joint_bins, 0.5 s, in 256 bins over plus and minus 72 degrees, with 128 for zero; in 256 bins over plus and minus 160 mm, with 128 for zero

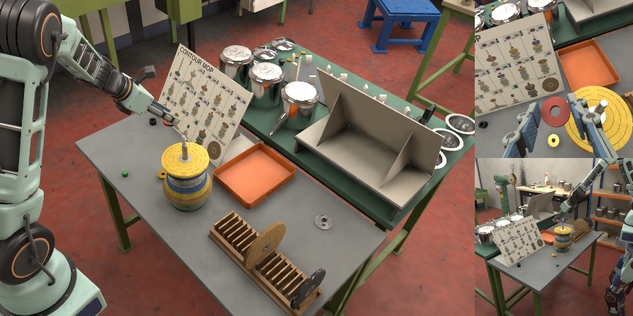R joints -9 24 25 118 -81 36 110, 565 165 311, 62 -16 -77, -24 -97 0, 44. Torso joints 434. Base. Camera -34 -514 1046, 57 40 -71, 61 -79 4

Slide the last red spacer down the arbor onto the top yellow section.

137 115 124 140 131 120 126 64 128 128 128 128
